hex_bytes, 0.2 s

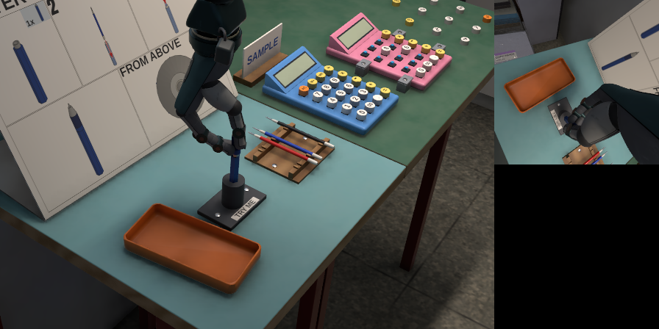R 13 616 804, 58 80 -13, -78 60 17, 6, tips 20 38 123, 21 57 125, 4 63 127. Camera 735, 3 63 78, 100 -5 0

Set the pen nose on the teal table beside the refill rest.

8017F27DC68278C840FFF7FF8158038067EB7F87FC7EA7FE
